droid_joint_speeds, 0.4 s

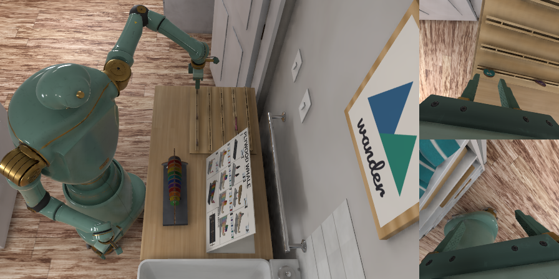R joints -4 5 -8 107 39 -112 45, 320 -221 610, 0 0 -100, 0 -100 0, 110. L joints 78 116 -86 112 118 -84 52, 255 583 891, 0 -1 -100, 54 -84 1, 42. Torso joints 269. Base. Camera 842 -410 2200, -24 48 -85, 85 52 5

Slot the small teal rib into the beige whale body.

[0.00, 0.00, 0.00, 0.00, 0.00, 0.00, 0.00, 0.00, -0.01, -0.03, -0.08, -0.02, -0.07, 0.11, -0.03, 0.62, 0.000, 0.000, 0.000, 0.000]
